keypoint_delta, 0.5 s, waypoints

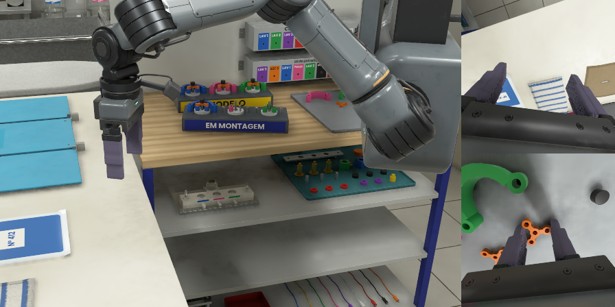R 513 752 2123, 0 100 0, 99 0 -14, 39. L -180 464 972, 0 100 0, -17 0 -99, 94. Base. Camera 770, 1 42 91, 100 -2 0

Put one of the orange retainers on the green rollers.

R479448485504499500495499501 L500500500 B500500500
